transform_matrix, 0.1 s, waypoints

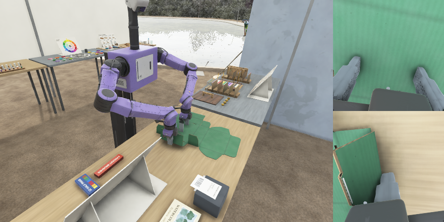R 451 -225 819, -1 13 -99, 8 -99 -13, 0. L 441 10 795, 0 0 -100, 1 -100 0, 89. Base. Camera 833 -1007 1514, -41 77 -48, 88 48 3
right matrix: 0.997 0.080 -0.009 0.451 0.080 -0.988 0.130 -0.225 0.001 -0.130 -0.991 0.819; gripper: 0.000
left matrix: 1.000 0.009 0.005 0.441 0.009 -1.000 0.000 0.010 0.005 0.000 -1.000 0.795; gripper: 0.089
base: 0.000 0.000 0.000

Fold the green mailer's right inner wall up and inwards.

right matrix: 0.999 0.052 -0.013 0.452 0.054 -0.956 0.287 -0.200 0.002 -0.287 -0.958 0.845
left matrix: 1.000 0.004 0.002 0.441 0.004 -1.000 -0.003 0.011 0.002 0.003 -1.000 0.787; gripper: 0.090
base: 0.000 0.000 0.001
